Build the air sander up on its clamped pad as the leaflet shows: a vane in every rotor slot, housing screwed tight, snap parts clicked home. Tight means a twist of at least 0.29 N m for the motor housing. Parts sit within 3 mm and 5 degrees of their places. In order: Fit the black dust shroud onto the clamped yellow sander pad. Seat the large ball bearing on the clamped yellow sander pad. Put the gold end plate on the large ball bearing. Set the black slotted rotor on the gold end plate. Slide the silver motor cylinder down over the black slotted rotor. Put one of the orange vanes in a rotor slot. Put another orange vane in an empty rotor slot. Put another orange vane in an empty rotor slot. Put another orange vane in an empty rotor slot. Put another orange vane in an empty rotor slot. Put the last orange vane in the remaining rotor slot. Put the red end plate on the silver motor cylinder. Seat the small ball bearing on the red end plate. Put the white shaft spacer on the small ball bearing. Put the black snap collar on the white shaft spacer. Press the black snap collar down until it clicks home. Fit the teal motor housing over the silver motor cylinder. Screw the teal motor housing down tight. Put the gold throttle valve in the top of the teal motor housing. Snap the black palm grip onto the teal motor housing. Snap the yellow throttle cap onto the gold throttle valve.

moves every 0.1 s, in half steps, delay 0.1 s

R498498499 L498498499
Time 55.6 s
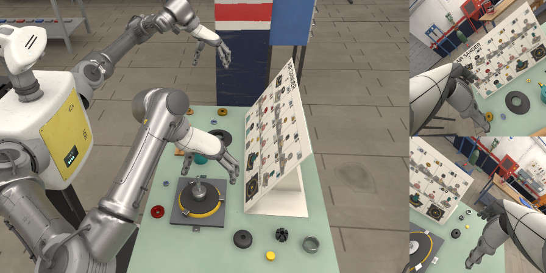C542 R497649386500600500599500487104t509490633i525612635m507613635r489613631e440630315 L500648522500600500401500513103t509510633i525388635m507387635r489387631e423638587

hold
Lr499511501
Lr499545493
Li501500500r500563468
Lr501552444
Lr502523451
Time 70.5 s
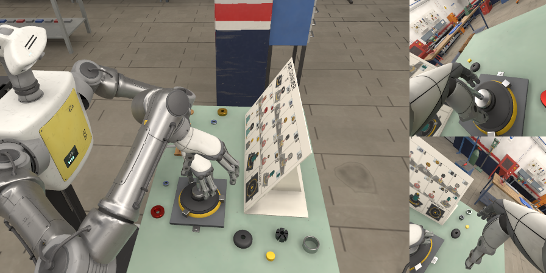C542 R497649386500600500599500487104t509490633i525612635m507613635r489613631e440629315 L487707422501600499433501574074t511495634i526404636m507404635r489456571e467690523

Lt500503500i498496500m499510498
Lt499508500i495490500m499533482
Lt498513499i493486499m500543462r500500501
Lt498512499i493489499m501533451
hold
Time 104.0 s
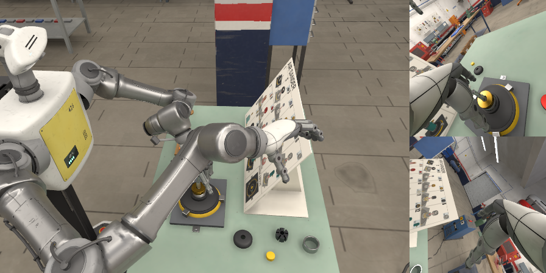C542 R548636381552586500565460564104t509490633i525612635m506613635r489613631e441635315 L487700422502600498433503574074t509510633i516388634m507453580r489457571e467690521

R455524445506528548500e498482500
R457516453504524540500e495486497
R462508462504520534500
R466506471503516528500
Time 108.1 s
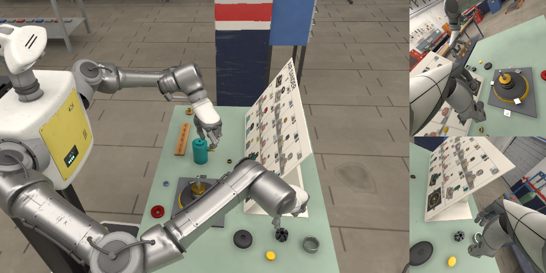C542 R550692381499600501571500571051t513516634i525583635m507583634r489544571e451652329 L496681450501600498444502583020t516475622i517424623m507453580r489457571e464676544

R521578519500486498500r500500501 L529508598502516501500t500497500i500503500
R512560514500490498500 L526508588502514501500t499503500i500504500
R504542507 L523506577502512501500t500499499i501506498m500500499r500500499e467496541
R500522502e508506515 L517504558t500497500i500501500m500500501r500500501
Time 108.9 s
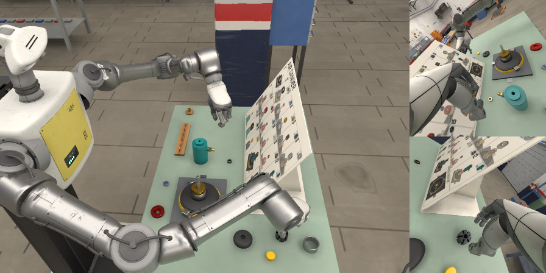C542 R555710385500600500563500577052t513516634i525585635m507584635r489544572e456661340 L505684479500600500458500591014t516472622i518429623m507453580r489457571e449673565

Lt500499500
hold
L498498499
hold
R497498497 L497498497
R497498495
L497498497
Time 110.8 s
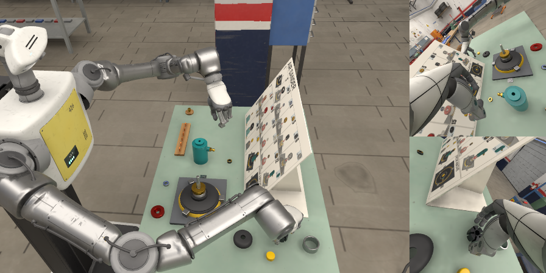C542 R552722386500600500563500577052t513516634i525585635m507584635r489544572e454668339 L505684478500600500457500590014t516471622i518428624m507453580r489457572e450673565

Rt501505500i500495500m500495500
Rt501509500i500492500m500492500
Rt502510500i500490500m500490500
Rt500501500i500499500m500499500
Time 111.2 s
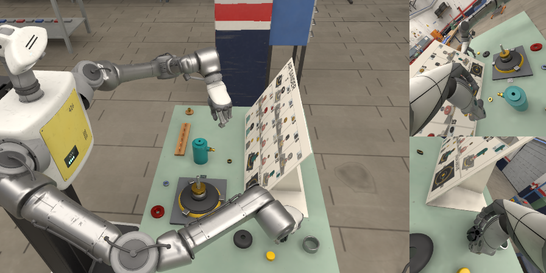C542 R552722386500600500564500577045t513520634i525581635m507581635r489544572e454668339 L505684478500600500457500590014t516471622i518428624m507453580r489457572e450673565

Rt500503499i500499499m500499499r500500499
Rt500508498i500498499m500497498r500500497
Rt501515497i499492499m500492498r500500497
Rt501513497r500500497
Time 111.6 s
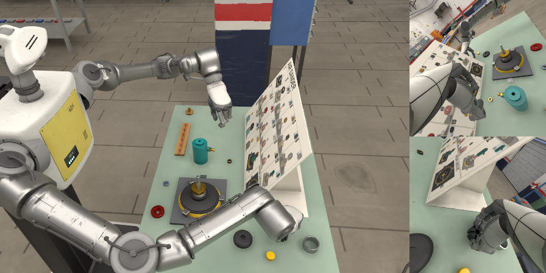C542 R552722386500600500564500577033t515526633i525575635m507576635r489544570e454668339 L505684478500600500457500590014t516471622i518428624m507453580r489457572e450673565

Rt500512498r500500497
Rt500512498m500493498r500500497
Rt500512497r500500497
Rt500512497r500501497
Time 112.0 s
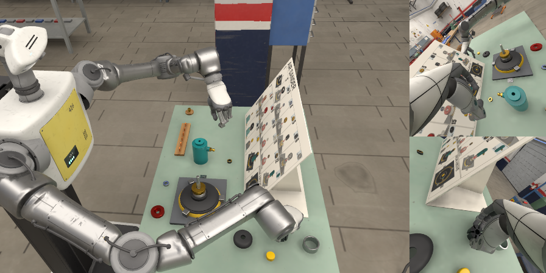C542 R552722386500600500564500577031t515527634i525574635m507575635r489544566e454668339 L505684478500600500457500590014t516471622i518428624m507453580r489457572e450673565

R498496499t500512497r500501497
R496484499t500512497r500501497
R496468499t500512497
R492448500500502500500t500512497r500501498
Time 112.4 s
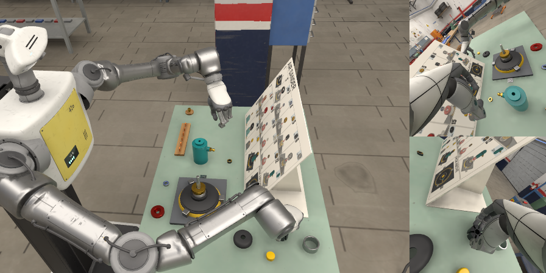C542 R552720386500600500564500577031t515527634i525574635m507575635r489545562e454667339 L506684478500600500457500590014t516471622i518428624m507453580r489457572e450673565

R484434502500506500500t500512497
R470422503500512500500t500512497r500502499e489466466
R453418503500518500500t500512497
R431426505500522500500t500512497
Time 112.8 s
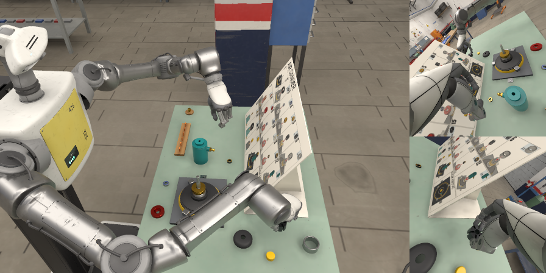C542 R548706387500600500569500573031t515527634i525574635m507575635r489547560e452662333 L505684478500600500457500591014t516471622i518428624m507453580r489457572e450673565

R416440509500526500500t500512497 L498498499500500500500
R404454512500528502500t500512497 L498498499
R399464517502526501500t500512497
R401470525502526501500t500512497
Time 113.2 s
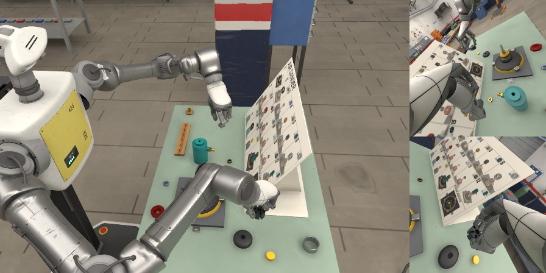C542 R529694389501600500582500558031t515527634i525574635m507575635r489547560e443657319 L505684478500600500457500591014t516471622i518428624m507453580r489457572e450673565

R403470533500524502500t500512497
R408470546499520504500t500512497
R413470557501516504500t500512497
R422470565500508502500t500512497
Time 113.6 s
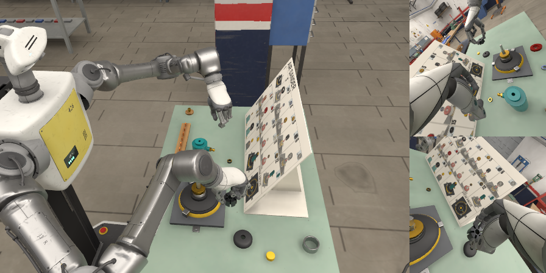C542 R510687397501600500590499543031t515527634i525574635m507575635r489547560e438657313 L505684478500600500457500591014t516471622i518428624m507453580r489457572e450673565

R427472572t500512497
R432476575t500512497e536486538
R438482573t500512497
R448494563t500512497
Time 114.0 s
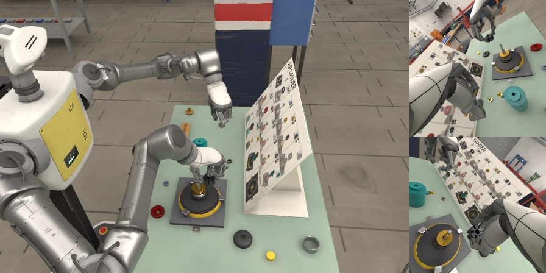C542 R495682413501600500591499541031t515527634i525574635m507575635r489547560e443655319 L505684478500600500457500591014t516471622i518428624m507453580r489457572e450673564

R458510548t500512497
R474516529t500512497
R485520514t500512497
R493512504t499512497
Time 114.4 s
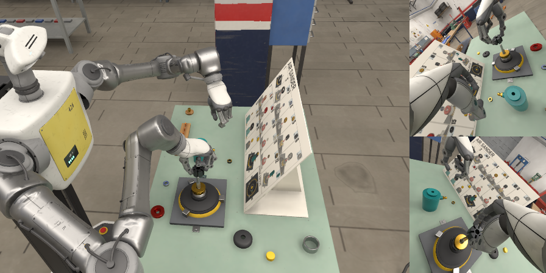C542 R487684422500600500591500541031t515527634i525574635m507575635r489547560e448657326 L505684478500600500457500591014t516471622i518428624m507453580r489457572e450673564

Rt499512497
Rt499512497
Rt499512497
Rt499512497
Rt499512497
R500498498t499512497i500494498
R500500498t499512497
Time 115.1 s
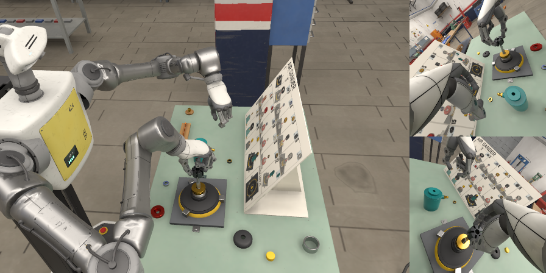C542 R487686422500600500591500541031t515527634i525574635m507575635r489547560e448658326 L505684478500600500457500590014t516471622i518428624m507453580r489457572e450673565

Rt499512497
Rt499512497
Rt499512497i499495499
Rt499512497
R495498497500502500500t499512497
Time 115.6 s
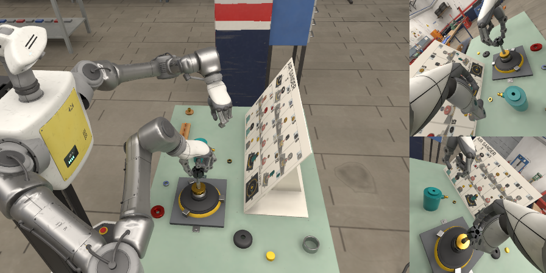C542 R487686422500600500591500541031t515527634i526574635m507575635r489547560e448658326 L505684478500600500457500590014t516471622i518428624m507453580r489457572e450673565

R493502496t499512497
R493504496498502499500t499512497
R495506497t499512497
R498508499t499512497
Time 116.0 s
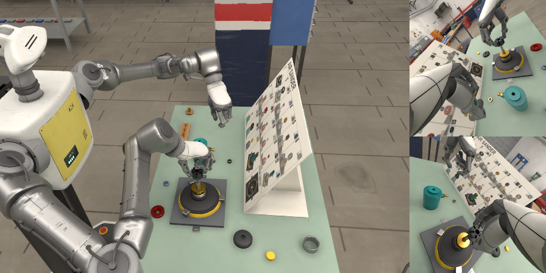C542 R487687422500600499592500540031t515527634i526574635m507575635r489547560e448659326 L505684478500600500457500590014t516471622i518428624m507453580r489457572e450673565

R498510499t499512497
R498510499t499512497
R498508499t499512497
R498508499t499512497
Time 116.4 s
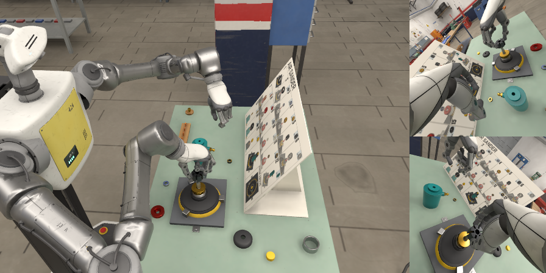C542 R487690422500600499592500540031t515527634i526574635m507575635r489547560e448661326 L505684478500600500457500590014t516471622i518428624m507453580r489457572e450673565

R498508499t499512497
R498508499t499512498
R498510499t499512498
R498510499t499512497
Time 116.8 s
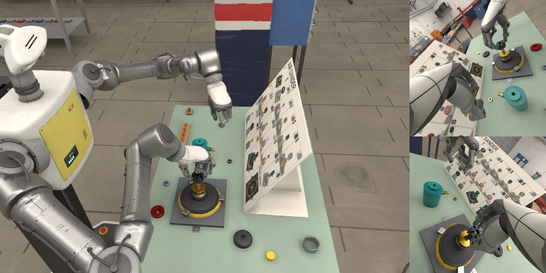C542 R487692422500600499592500540031t515527634i526574635m507575635r489547560e447662326 L505684478500600500457500591014t516471622i518428624m507453580r489457572e450673565

R498508499t499512497
R498508499t499512497
R498508500t499512497
R498508500t499512497
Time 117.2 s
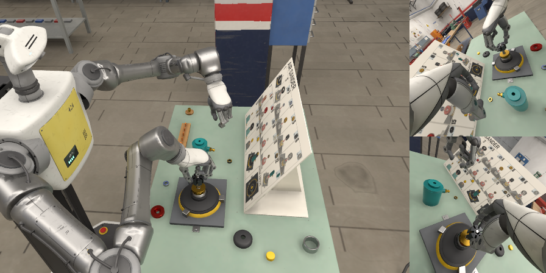C542 R487694422500600499592500540031t515527634i526574635m507575635r489547560e447664326 L505684478500600500457500590014t516471622i518428624m507453580r489457572e450673565

R498508499t499512497
R498510499t499512497
R498510499t499512497
R496508499t499512497
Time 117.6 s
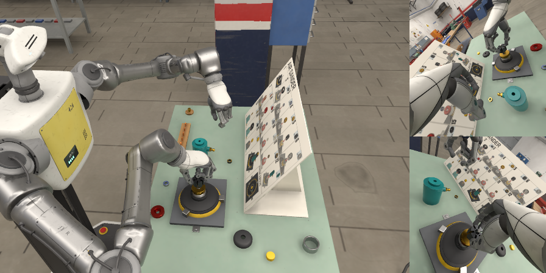C542 R487697422500600499592500540031t515527634i526574635m507575635r489547560e446666326 L505684478500600500457500590014t516471622i518428624m507453580r489457572e450673565

R496508499t499512497
R498508499t499512497
R498508499t499512497i499494499
R498510499t499512497
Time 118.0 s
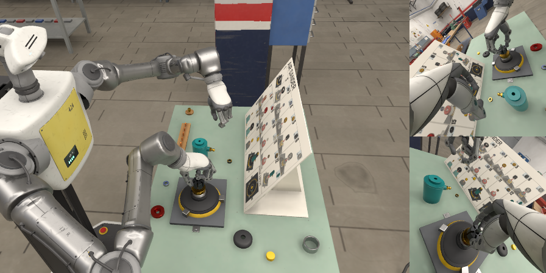C542 R487699422500600499592500540031t515527634i526574635m507575635r489547560e446668326 L505684478500600500457500590014t516471622i518428624m507453580r489457572e450673565

R498510499t499512497
R498506499t499512497
Rt499512497
Rt499512497
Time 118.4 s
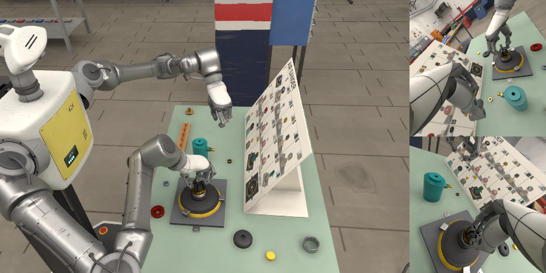C542 R487701422500600499592500540031t515527634i526574635m507575635r489547560e445669326 L505684478500600500457500590014t516471622i518428624m507453580r489457572e450673565

Rt499512497
Rt499512497
R498500499t500506499i500497499m500497499
Rt500501500i500499500m500499500
Rt500499500i500501500m500501500
hold
R498496499t500499500i500501500m500501500
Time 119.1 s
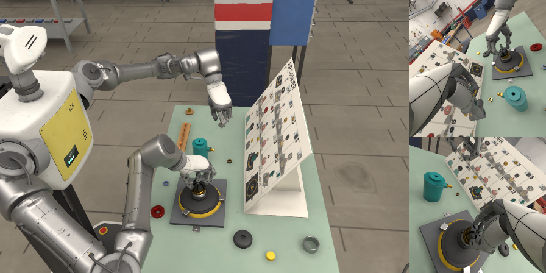C542 R487701422500600499592500540033t514525634i526575635m507576635r489547560e445670326 L505684478500600500457500591014t516471622i518428624m507453580r489457572e450673565

Ri500501500m500501500
R498486499t499495500i500505500m500505500
R498470499t499495500i500506500m500505500r500498505
R498450499
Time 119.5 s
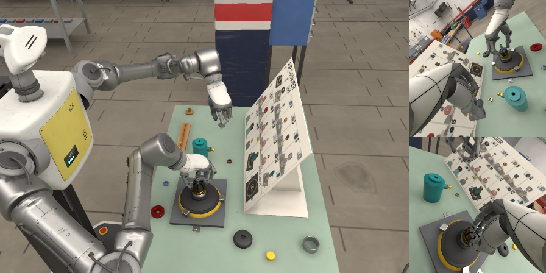C542 R487699422500600499592500540040t514522634i526578635m507579635r489547560e446669326 L505684478500600500457500590014t516471622i518428624m507453580r489457572e450673565

R498432499r500499506e514450499
R502430493500502500500t500498500i500502500m500502500r500499506e511446495
R512440483t499495500i500505500m500505500
R531458466500502500500t499494500i500507500m500507500r500499504
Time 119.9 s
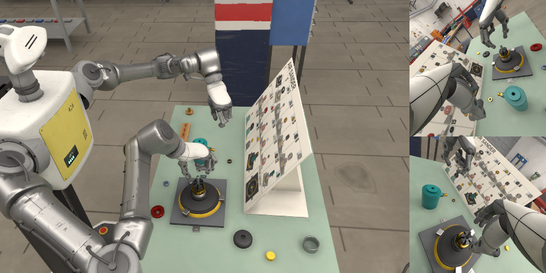C542 R488686421501600499592500539047t513519634i526583635m507583635r489545569e448659326 L505684478500600500457500590014t516471622i518428624m507453580r489457572e450673565

R548476447500504500500t499495500m500505500r500499502
R561492433502508500500
R568506425502510500500
R572516424500510500500
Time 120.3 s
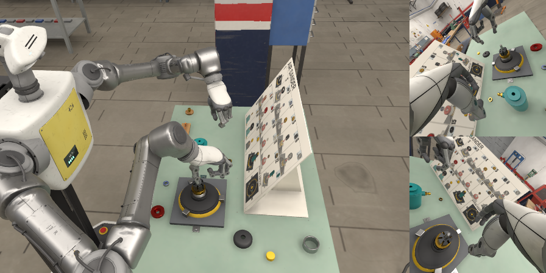C542 R499682409500600500593500536059t512513634i526589635m507589635r489543571e444655320 L505684478500600500457500591014t516471622i518428624m507453580r489457572e450673565

R574522426500512500500
R577524429500514498500
R580526434500514498500
R584526442500514498500
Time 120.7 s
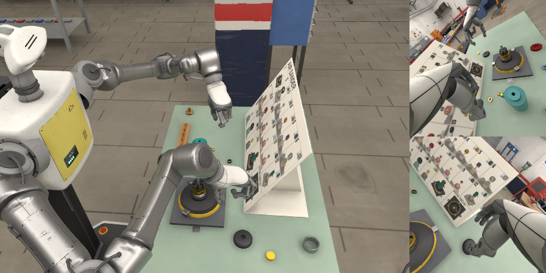C542 R516687394499600500596501527059t512513634i526589635m507589635r489543571e440656316 L505684478500600500457500590014t516471622i518428624m507453580r489457572e450673565

R588526449500514498500
R592526456500514498500e526504531
R594524464499512496500
R597524469499512496500
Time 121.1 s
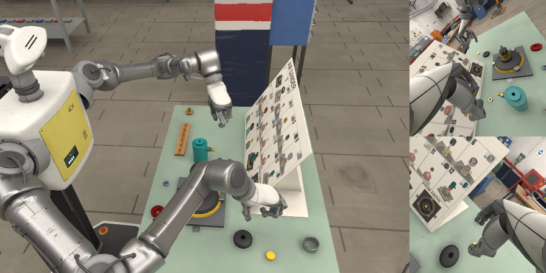C542 R533693384498600500598502519059t512513634i526589635m507589635r489543571e443658320 L505684478500600500457500590014t516471622i518428624m507453580r489457572e450673565

R599526475499512496500
R598528479499512496500
R596532482499512496500
R589536484499510496500
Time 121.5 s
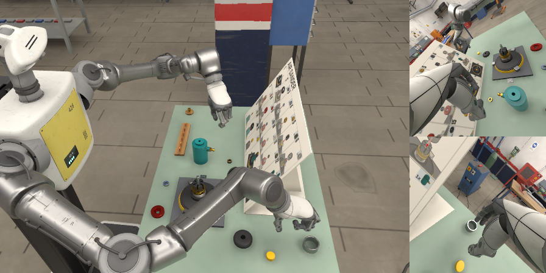C542 R555699377499600500599501510059t512513634i526589635m507589635r489543571e452659332 L505684478500600500457500590014t516471622i518428624m507453580r489457572e450673565

R573538486499506496500
R551538491499504496500
R528532495
R508522498497502497500
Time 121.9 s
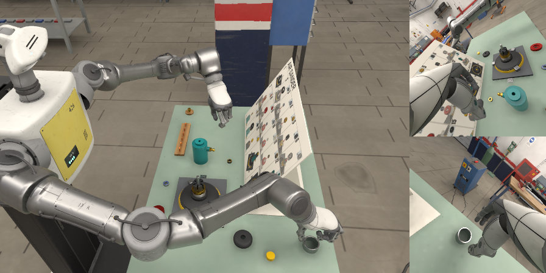C542 R572708374499600501600501505059t512513634i526589635m507589635r489543571e460659349 L506684478500600500457500590014t516471622i518428624m507453580r489457572e450672565

R500510500
hold
hold
hold
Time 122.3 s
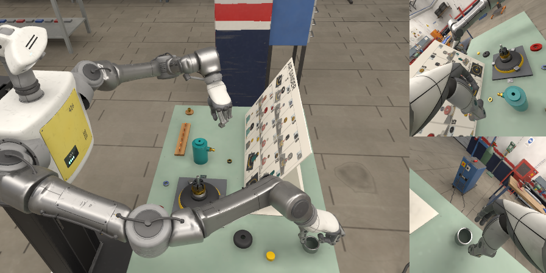C542 R573710374500600500600500504059t512513634i526589635m507589635r489543571e461660352 L505684478500600500457500590014t516471622i518428624m507453580r489457572e450673565

hold
hold
R494498500
hold
hold
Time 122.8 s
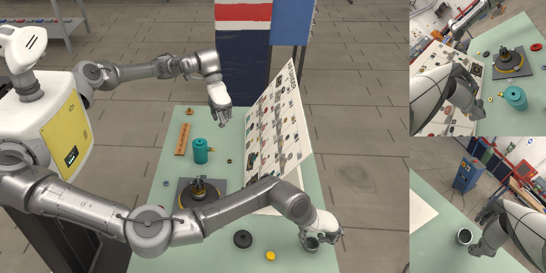C542 R573710374500600500600500504059t512513634i526589635m507589635r489543571e461661351 L505684478500600500457500590014t516471622i518428624m507453580r489457572e450673565

hold
R495514505
R495532512
R493540512
R494534508
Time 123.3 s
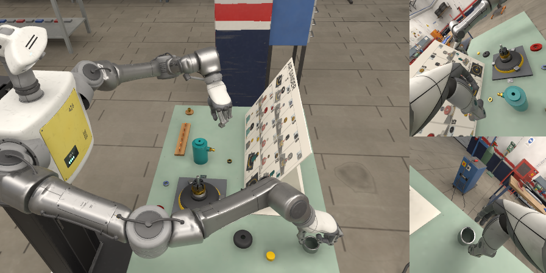C542 R573713375500600500600500504059t512513634i526589635m507589635r489543571e461663352 L505684478500600500457500590014t516471622i518428624m507453580r489457572e450673565

R493530506e502510516
R495524505
R496512501
hold
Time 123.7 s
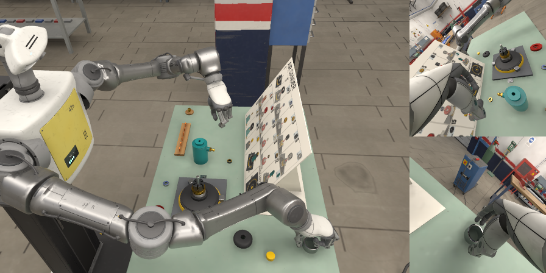C542 R572720377500600500600500504059t512513634i526589635m507589635r489543571e461665354 L505684478500600500457500590014t516471622i518428624m507453580r489457572e450672565

hold
Rt501503500i500498500m500498500
Rt501507500i500495500m500495500
Rt502509500i500491500m500492500
R496498499t502510500i500490500m500490500
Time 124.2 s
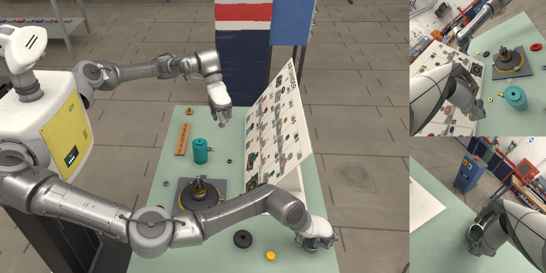C542 R572721377500600500600500504054t513516634i526587635m507587635r489543571e461666354 L505684478500600500457500591014t516471622i518428624m507453580r489457572e450672565

Rt500501500i500499500m500499500
Rt500505499i499499500m500499499r500500498
Rt501511498i499497499m500496498r500500497
Rt501513497i499495499m500494498r500500497
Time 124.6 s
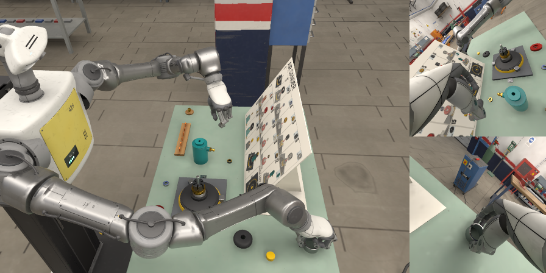C542 R572721377500600500600500504043t514521634i526581635m507581635r489543571e461666354 L505684478500600500457500591014t516471622i518428624m507453580r489457572e450672565

Rt501513498i499492499m500492499r500500497
Rt500512498r500500497
Rt500512498r500500497
Rt500513497r500501497
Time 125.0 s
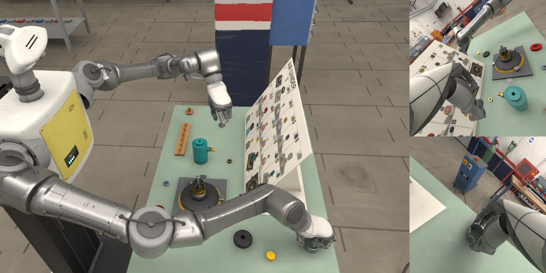C542 R573722377500600500600500504040t514523634i525580635m507580635r489544567e461666354 L505684478500600500457500591014t516471622i518428624m507453580r489457572e450672565

Rt500513497i500494499r500501497
R496496499t500513497r500501497
R494482500t500513498r500501497
R492466500t500513498
